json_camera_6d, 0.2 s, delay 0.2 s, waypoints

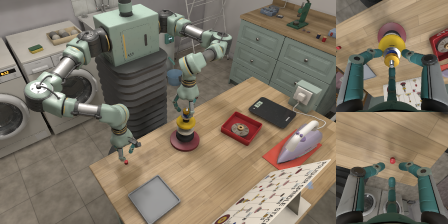R -195 185 1078, 0 73 68, -89 32 -34, 37, tips 0 -27 147, 23 13 147, -23 13 147. L 85 -8 1089, 0 73 68, 68 -50 53, 50, tips 0 33 147, 29 -17 147, -28 -16 146. Base. Camera 941, 0 -73 -68
{"right": {"position": [-0.195, 0.185, 1.078], "rotation": [0.463, 0.602, -0.651, -0.886, 0.318, -0.337], "gripper": 0.037, "thumb": [0.000, -0.027, 0.147], "index": [0.023, 0.013, 0.147], "middle": [-0.023, 0.013, 0.147]}, "left": {"position": [0.085, -0.008, 1.089], "rotation": [-0.730, -0.467, 0.500, 0.684, -0.498, 0.533], "gripper": 0.050, "thumb": [0.000, 0.033, 0.147], "index": [0.029, -0.017, 0.147], "middle": [-0.028, -0.016, 0.146]}, "base": [0.000, 0.000, 0.000]}

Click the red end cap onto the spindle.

{"right": {"position": [-0.194, 0.184, 1.077], "rotation": [0.462, 0.600, -0.653, -0.887, 0.319, -0.334], "gripper": 0.038, "thumb": [0.000, -0.027, 0.147], "index": [0.023, 0.013, 0.147], "middle": [-0.023, 0.014, 0.147]}, "left": {"position": [0.085, -0.008, 1.089], "rotation": [-0.814, -0.396, 0.425, 0.580, -0.556, 0.595], "gripper": 0.050, "thumb": [0.000, 0.032, 0.146], "index": [0.028, -0.016, 0.147], "middle": [-0.028, -0.016, 0.146]}, "base": [0.000, -0.001, -0.001]}
